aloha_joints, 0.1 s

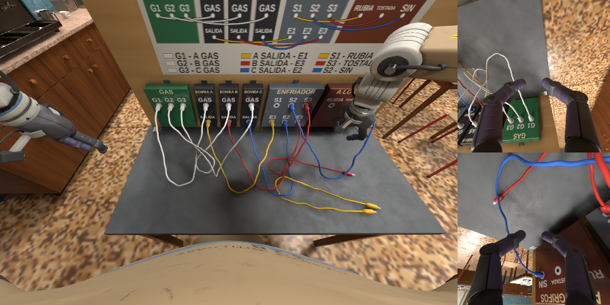R joints 113 38 -123 91 -77 -5 107, 473 -421 156, 21 -32 -92, 84 55 0, 27, tips 0 -22 146, 0 21 146. L joints 142 62 -123 130 -79 16 55, 340 362 241, 21 -4 -98, 17 99 0, 27, tips 0 22 146, 0 -22 146. Torso joints 527. Base. Head 0 54. Camera 93 0 567, 58 0 -81, 0 -100 0
[2.476, 1.078, -2.145, 2.262, -1.370, 0.275, 0.958, 0.21, 0.000, 0.022, 0.146, 0.000, -0.022, 0.146, 1.970, 0.664, -2.153, 1.581, -1.342, -0.081, 1.862, 0.21, 0.000, -0.022, 0.146, 0.000, 0.021, 0.146, 0.527, 0.000, 0.000, 0.000, -0.001, 0.944]

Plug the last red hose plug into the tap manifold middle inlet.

[2.477, 1.077, -2.144, 2.262, -1.371, 0.276, 0.959, 0.21, 0.000, 0.022, 0.146, 0.000, -0.022, 0.146, 1.954, 0.677, -2.228, 1.601, -1.376, -0.078, 2.146, 0.22, 0.000, -0.022, 0.146, 0.000, 0.021, 0.146, 0.526, 0.000, 0.000, 0.000, -0.002, 0.942]
